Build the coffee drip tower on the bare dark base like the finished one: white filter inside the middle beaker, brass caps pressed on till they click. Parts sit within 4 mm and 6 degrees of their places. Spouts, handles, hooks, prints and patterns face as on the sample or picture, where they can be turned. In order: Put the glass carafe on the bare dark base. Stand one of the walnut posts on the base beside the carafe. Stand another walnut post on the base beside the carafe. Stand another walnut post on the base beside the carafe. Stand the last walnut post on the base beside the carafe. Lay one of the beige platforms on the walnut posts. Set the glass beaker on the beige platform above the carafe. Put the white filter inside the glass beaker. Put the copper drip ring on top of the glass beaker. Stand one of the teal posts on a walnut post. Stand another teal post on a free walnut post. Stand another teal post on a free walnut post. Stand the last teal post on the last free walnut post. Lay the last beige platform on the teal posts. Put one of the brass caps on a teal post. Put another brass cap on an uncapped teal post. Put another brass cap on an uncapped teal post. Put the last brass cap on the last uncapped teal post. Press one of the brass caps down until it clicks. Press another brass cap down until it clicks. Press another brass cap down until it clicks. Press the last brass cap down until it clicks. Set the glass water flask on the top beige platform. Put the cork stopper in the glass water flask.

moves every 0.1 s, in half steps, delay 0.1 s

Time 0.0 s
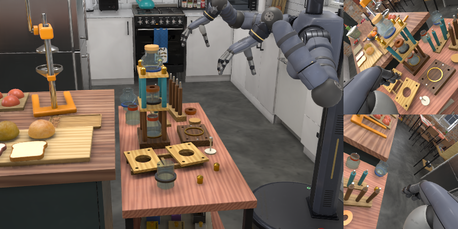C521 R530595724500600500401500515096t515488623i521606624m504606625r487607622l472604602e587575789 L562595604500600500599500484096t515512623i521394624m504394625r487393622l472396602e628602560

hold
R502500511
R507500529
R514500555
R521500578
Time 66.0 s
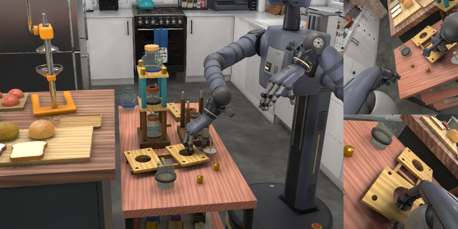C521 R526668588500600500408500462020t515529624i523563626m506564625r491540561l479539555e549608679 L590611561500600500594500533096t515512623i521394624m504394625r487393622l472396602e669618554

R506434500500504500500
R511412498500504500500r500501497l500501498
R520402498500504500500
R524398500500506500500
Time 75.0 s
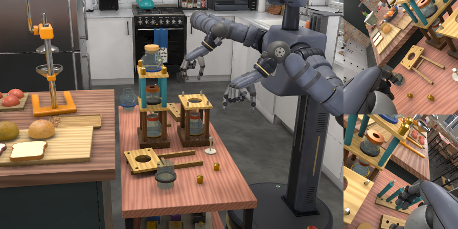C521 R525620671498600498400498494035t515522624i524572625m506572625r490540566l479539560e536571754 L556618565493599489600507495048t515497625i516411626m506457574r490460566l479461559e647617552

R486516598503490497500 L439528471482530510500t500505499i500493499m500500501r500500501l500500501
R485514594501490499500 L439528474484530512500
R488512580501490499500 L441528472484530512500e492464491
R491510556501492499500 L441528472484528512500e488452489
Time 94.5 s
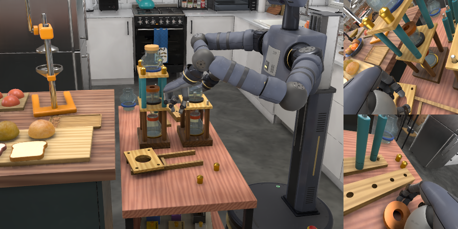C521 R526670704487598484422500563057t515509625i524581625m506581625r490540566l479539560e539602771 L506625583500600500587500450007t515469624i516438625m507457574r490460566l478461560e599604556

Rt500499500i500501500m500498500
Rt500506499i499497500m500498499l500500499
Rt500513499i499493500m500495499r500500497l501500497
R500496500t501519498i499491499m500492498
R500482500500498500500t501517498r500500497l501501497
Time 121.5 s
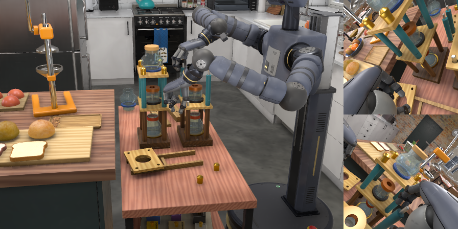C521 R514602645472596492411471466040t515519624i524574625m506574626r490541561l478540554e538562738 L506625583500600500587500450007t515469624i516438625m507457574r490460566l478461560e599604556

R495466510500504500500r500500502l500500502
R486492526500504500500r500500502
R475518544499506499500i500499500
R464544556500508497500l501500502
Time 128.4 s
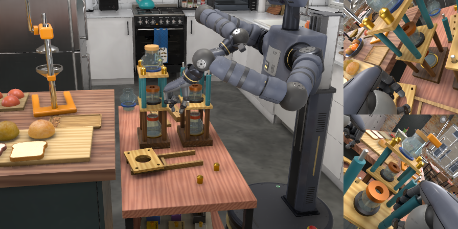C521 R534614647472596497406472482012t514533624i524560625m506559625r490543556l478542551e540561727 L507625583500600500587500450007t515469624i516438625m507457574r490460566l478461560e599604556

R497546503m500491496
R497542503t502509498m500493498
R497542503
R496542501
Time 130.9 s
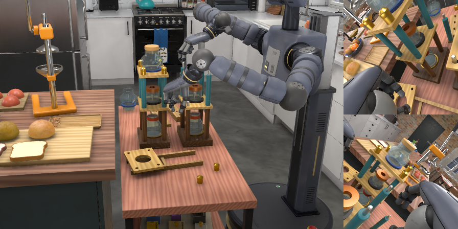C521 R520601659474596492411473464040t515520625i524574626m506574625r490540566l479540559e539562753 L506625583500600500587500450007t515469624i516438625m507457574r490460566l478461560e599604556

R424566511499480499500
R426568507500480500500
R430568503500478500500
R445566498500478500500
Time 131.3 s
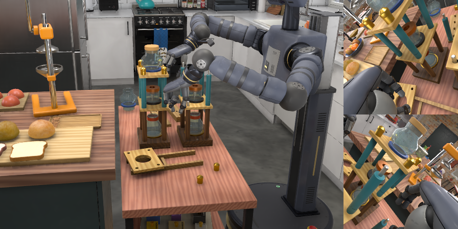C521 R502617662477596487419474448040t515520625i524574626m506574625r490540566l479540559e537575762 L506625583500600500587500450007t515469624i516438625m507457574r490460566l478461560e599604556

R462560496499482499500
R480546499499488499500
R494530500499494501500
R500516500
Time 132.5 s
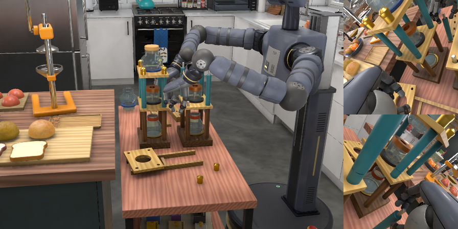C521 R493643661480597484427475436028t515526625i524568626m506569625r490540566l479540559e536590764 L506625583500600500587500450007t515469624i516438625m507457574r490460566l478461560e599604556

R500558500t500505500i500494500m500495500
R499544501t500505500i500494500m500495500
R500528500t500505500i500494500m500495500
R500514500t500503500i500494500m500495500
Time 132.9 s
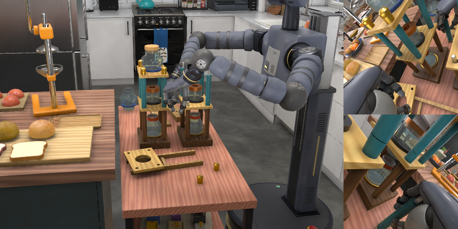C521 R493654661480597484427475436016t515531625i524561626m506563625r490540566l479540559e536598763 L506625583500600500587500450007t515469624i516438625m507457574r490460566l478461560e599604556

R501506501t500503499i500498499m500499499
Rt501508497i499497498m500498498r500500499l500500499
Rt501512496i499495498m500496498r500500497l500500497
Rm500494498
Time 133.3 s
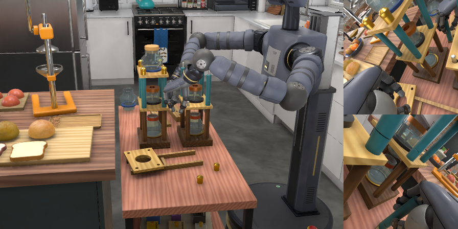C521 R493655661480597484427474436014t515533624i524560626m506562625r490540566l479540559e536599763 L506625583500600500587500450007t515469624i516438625m507457574r490460566l478461560e599604556

R500496500i499493498r500500497
R500484500r500500497l501501498
R500466500t502510497l501501498
R500450500i498494498r500500497l500501498
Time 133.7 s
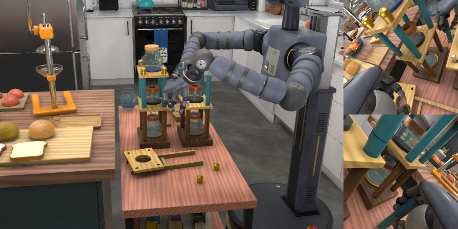C521 R493653661480597484427475436012t515533624i524559626m506562625r490540561l479540555e536598763 L506625583500600500587500450007t515469624i516438625m507457574r490460566l478461560e599604556

R503436500
R511420501m500495498r500501497l500500498
R518404502
R525398502t501511497l500501498
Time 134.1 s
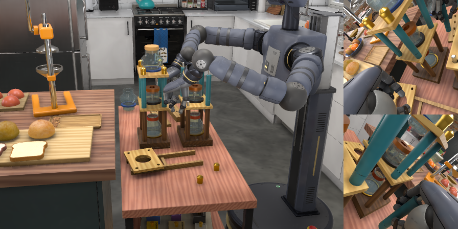C521 R494637661480597484427474437013t515533624i524560626m506561625r490540558l479541553e536590764 L506625583500600500587500450007t515469624i516438625m507457574r490460566l478461560e599604556

R528396499r499501498e510436505
R524396494e510434496
R522398489
R520398480r500502499l500500499
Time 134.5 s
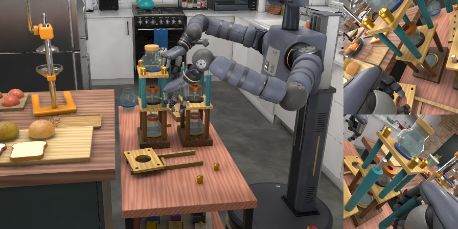C521 R500614661480597484427474437013t515533624i524560626m506561625r490541556l478542552e538577765 L506625583500600500587500450007t515469624i516438625m507457574r490460566l478461560e599604556

R516400470
R514412453
R514428434
R515454414
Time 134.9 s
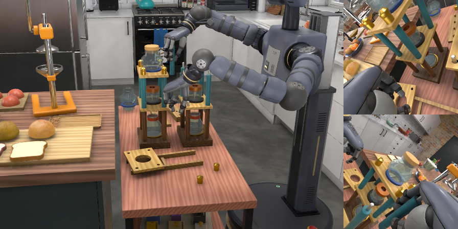C521 R503594652480597484427475436013t515533624i524560626m506561625r490543556l478542551e539565758 L506625583500600500587500450007t515469624i516438625m507457574r490460566l478461560e599604556

R520480402
R527504401
R534522406
R542540415
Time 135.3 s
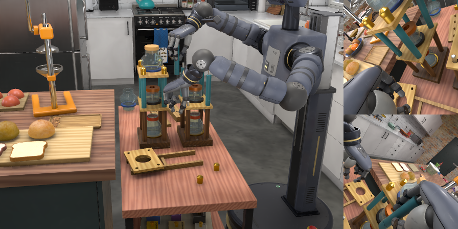C521 R508590634480597484427475436013t515533624i524560626m506561625r490543556l478542551e539560738 L506625582500600500587500450007t515469624i516438625m507457574r490460566l478461560e599604556

R543550425
R534554445
R525552465
R512542484
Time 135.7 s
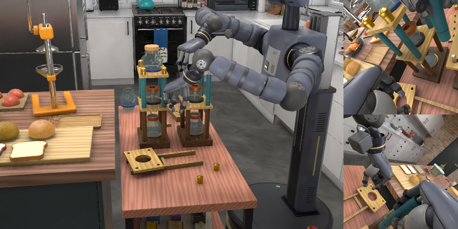C521 R517602616480597484427475436013t515533624i524560626m506561625r490543556l478542551e540563722 L506625582500600500587500450007t515469624i516438625m507457574r490460566l478461560e599604556

R503530497
R500516503
hold
R500500500
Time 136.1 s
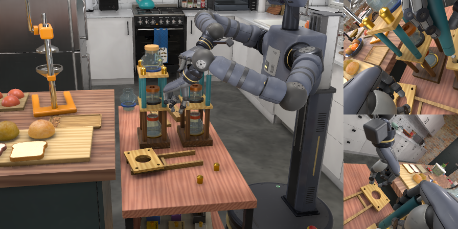C521 R518607615480597484427475436013t515533624i524560626m506561625r490543556l478542551e540566720 L506625583500600500587500450007t515469624i516438625m507457574r490460566l478461560e599604556

hold
hold
R503504500
R504510502t500510497
R504514502
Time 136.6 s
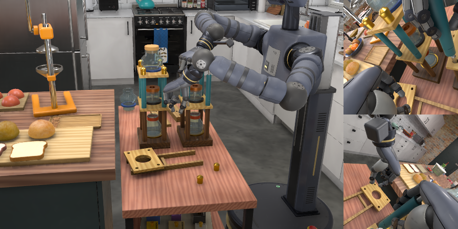C521 R518608615480597484427475436013t515533624i524560626m506561625r490543556l478542551e540566720 L506625583500600500587500450007t515469624i516438625m507457574r490460566l478461560e599604556

R503514500
R503514500
R501514501503500500500
R500510503
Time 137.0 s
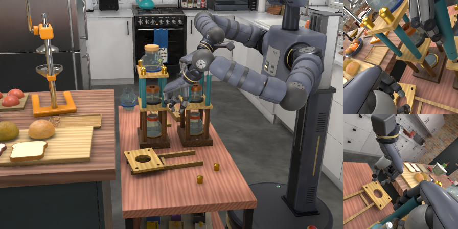C521 R519612615480597484427475436013t515533624i524560626m506561625r490543556l478542551e539568720 L506625582500600500587500450007t515469624i516438625m507457574r490460566l478461560e599604556

R500506500500500500500
hold
hold
R499518501
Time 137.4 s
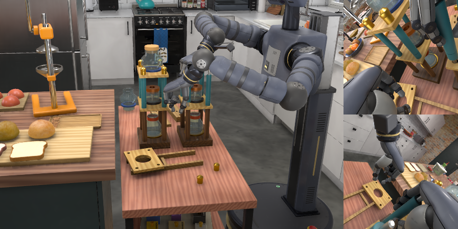C521 R519612615480597484427475436013t515533624i524560626m506562625r490543556l478542551e539568719 L506625583500600500587500450007t515469624i516438625m507457574r490460566l478461560e599604556

R499528501
R499536501
R497544500
R494550500
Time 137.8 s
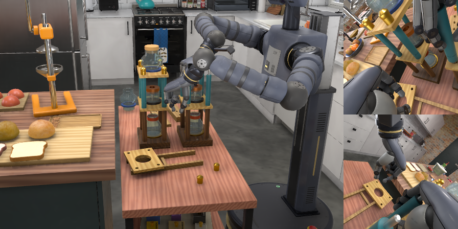C521 R519615615479596484427474436012t515534624i524560626m506562625r490543556l478542551e539569719 L507624583500600500587500450007t515469624i516438625m507457574r490460566l478461560e599603556

R494552500
R496546501
R496548501
hold
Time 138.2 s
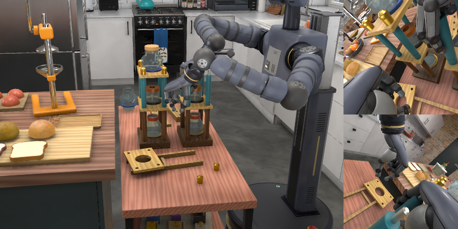C521 R519617615479596483428473437012t515534624i524560626m506562625r490543556l478542551e538571720 L507624583499600500587500450007t515469624i516438625m507457574r490460566l478461560e599603556

hold
Li499499500
Lt499504501i499493501m499500504
Lt499517502i501480502m499496521
Lt499532501i504468501m498475542
Lt500536498i508465498m498451545
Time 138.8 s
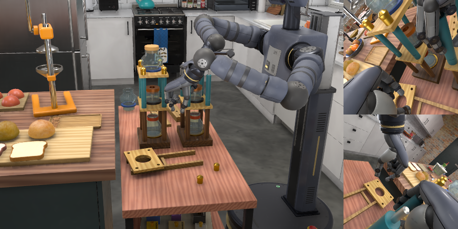C521 R519618615479596482428473437012t515535623i524560626m506562625r490543556l478542551e538571720 L507624583499600500587500450016t515474625i515430627m506457581r490460566l478461560e599604556

Lt501527497i506476497m500444528
Li505489497m502464508
Li502497499m502481500
hold
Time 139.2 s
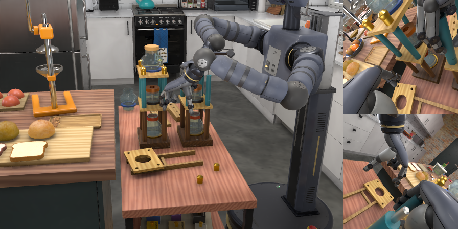C521 R519618615479596483428473437012t515535623i524560626m506562625r490543556l478542551e538571720 L507624583499600500587500450096t515510623i523397625m505401626r490460566l478461560e599604556

hold
hold
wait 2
R497522500t501508498i499495499m500496499 L488514495501494499500t500492502i500503501m500503500
R497502500t500503499i500498499m500498499 L479524492503486500500t500484501i500512500m500512499
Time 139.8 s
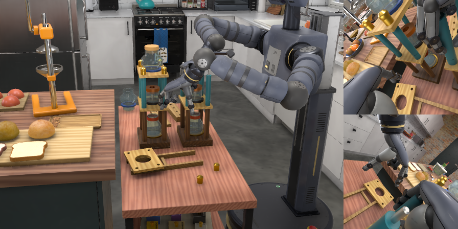C521 R519618615479596483428473437012t515535623i524560626m506562625r490543556l478542551e538571720 L507624583499600500587500450096t515512623i524396625m506394626r490460566l478461560e599604556

R497500500t500499500i500500499m500500499 L474534489506480500500m500511500
R500498500t500498500i500502500m500502500 L474538489507474499500t499490500i500509499m500512500
R501484501t500497500i499503500m500503500 L472540490507470499500t499489500i500510500m500512500
R500468500t500496500i499504500m500504500 L471542488507470499500t500486500i500513500m500512500
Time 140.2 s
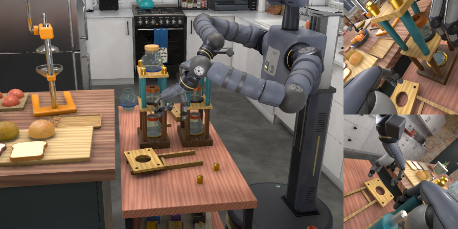C521 R519617615480597484427475436015t515533624i525562625m506564625r490543556l478542551e538570719 L502631581500600504593502463074t515496624i524408625m506406625r490460566l478461560e599606557

R500456500t500491501i499510500m500508500r500499502l500499501 L471544488507470499500i500512500m500512500
R500450500t500492501i500508500m500506500r500498506l501498505 L472544490507470499500t500497500i500505500m500506500
R501450501t500493500r500498505l501498504 L474544489507470502500t500498500i500504500m500505500
R501450501r500497504l500500504 L474544489507470502500t500501500i500501500m500501500
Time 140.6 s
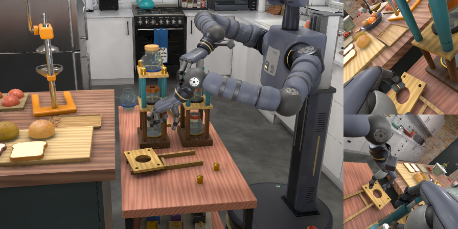C521 R519608615480597485427475436031t515525624i523571626m506571625r490542558l478541552e540566720 L495641579500600510599502486047t515483625i524422625m506420625r490460566l478461560e596610558

R500450500r500499505l500499504 L476544492507470499500t500495499i500503499m500503499r500500499l500499498
R500452503l501499504 L476542492507470499500t500499500i500501500m500501500r500500501l501500500
R498458513501502499500r500501503 L479544492506470500500t500495499i500503500m500503499r500500499l501500499
R496466528503504495500 L482544492506470500500t500499500i500500501m501500500r500500501l500500501e491510508
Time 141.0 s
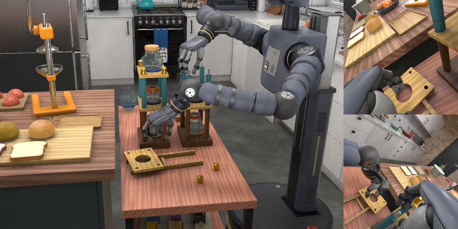C521 R519597616480597485427475436035t515522624i524572626m506572625r490540564l478539558e542561720 L490650576497599515600502510043t515481624i524424625m506423625r490460565l479461559e594613561

R493474555505504493500r500500501l500500501 L486540494507472499500t500501500m500501500
R487480581505506493500 L492534497506476500500i500499500m500500501
R480490595505506493500 L497528500503486500500
R477500598505506493500 L499520501500494500500
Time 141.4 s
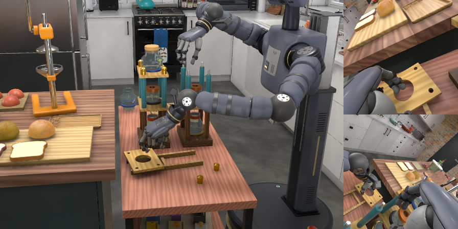C521 R517591627484598488424480438035t515522624i524572626m506572625r490540566l479539560e541557729 L487659575494598519595500530042t515481624i524424626m506424625r490460566l478461560e593616562

R473514596505506493500 L500512500500498500500
R468524593505504493500
R464534589505504493500
R461542586505506493500
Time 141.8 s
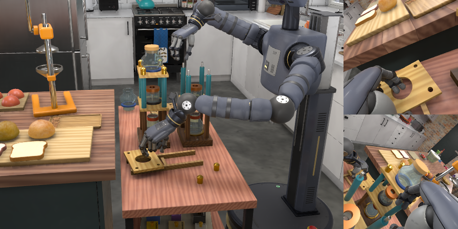C521 R512592646488599491421485441035t515522624i524572626m506572625r490540566l479539560e540560748 L486662575493598519594500533043t515482624i524424625m506424626r490460566l478461560e593617563

R461548583505506493500
R460552578503506495500e506528564
R459556577503504495500
R457554575503504495500
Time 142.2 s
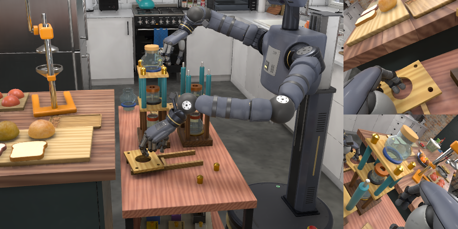C521 R502604667493600495418491444035t515522624i524572626m506572625r490540566l479539560e540567763 L486662575493598519594500533043t515482624i524424625m506424626r490460566l478461560e593617563

R459556574505506493500
R459556574505506493500
R462554571504504496500
R465548566503504497500
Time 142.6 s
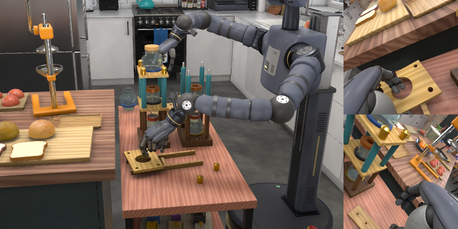C521 R494615682497600497415496447035t515522624i524572626m506572625r490540566l479539560e542575774 L486662575493598519594500533043t515482624i524424625m506424626r490460566l478461560e593617563

R473536551503504497500
R481524533503502497500
R492512515
hold
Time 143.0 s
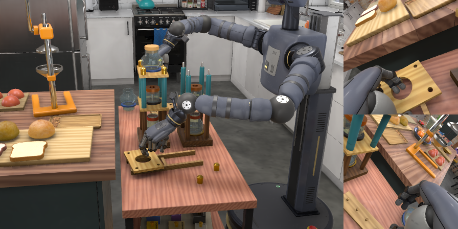C521 R488624695499600500414499449035t515522624i524572626m506572625r490540566l479539560e544580781 L486662575493598519594500533043t515482624i524424625m506424626r490460566l478461560e593617563

R500498500
hold
L500502500t500496500i500504500m500505500
L500510500t500495500i500505500
L499518501i500505500m500506500
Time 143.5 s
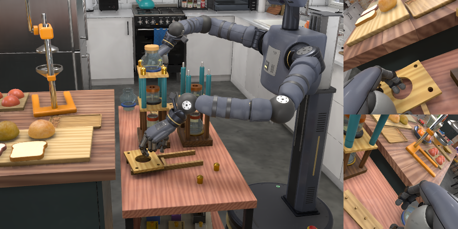C521 R487625696500600500414500449035t515522624i524572626m506572625r490540566l479539560e544580781 L486662575493598519594500533041t515481624i524425625m506425626r490460566l478461560e593617563

L500522503t500496500i500505500m500506500
L500522500t500497500i500505500m500506500
L500518500t500497500i500505500m500506500
L500514500t500496500i500505500m500506500
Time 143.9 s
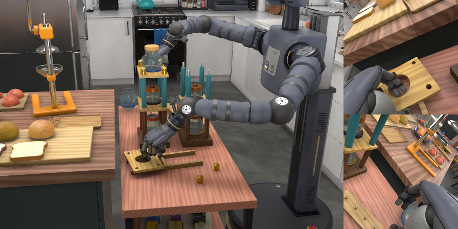C521 R487625696500600500414500449035t515522624i524572626m506572625r490540566l479539560e544580781 L486667575493598519594500533028t515476624i524432625m506433626r490460566l478461560e593619564

Lt500496500i500505500m500506500
Lt500501500i500505500m500501499
Lt500499500i500501500m500502499
Lt500490498i499503499m500505498r500500499l501500499
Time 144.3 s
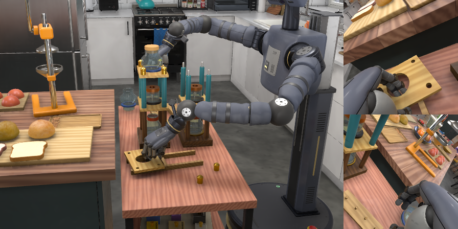C521 R487625696500600500414500449035t515522624i524572626m506572625r490540566l479539560e544580781 L486668575493598519594500533022t515475625i524437626m506437626r490460566l478461560e593620564

Lt501481495i499506498m500508497r500500497l501500497
Lt502477493i499509497m500511496
Li499510496r500500497l501500497
L501496501t502478493i498511496m499512495r500500497l501500497
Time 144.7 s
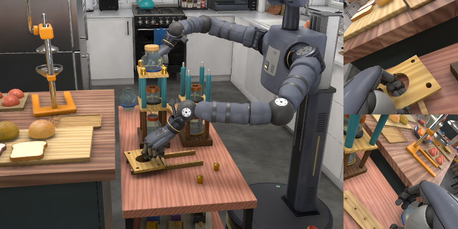C521 R487625696500600500414500449035t515522624i524572626m506572625r490540566l479539560e544580781 L486668575493598519594500533020t515472624i524438625m507438625r490460564l479461557e593620564

L501482501r500500497
L503462500r500500497l500500498
L513436502500502500500i499510497r500500497l500500498
L524416506500504500500
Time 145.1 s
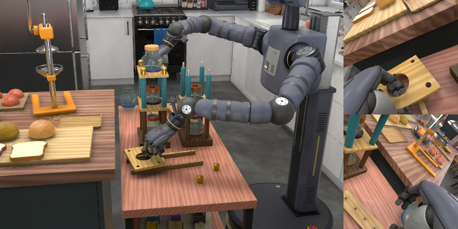C521 R487625696500600500414500449035t515522624i524572626m506572625r490540566l479539560e544580781 L487665575493598519594500533019t515472624i523438625m506438626r490460560l479461555e593619563

L538408509500504500500r500499498l500499498
L550410511501504499500e536464471
L556410512501504499500e539460471
L559414512500504500500r500499499l500499499
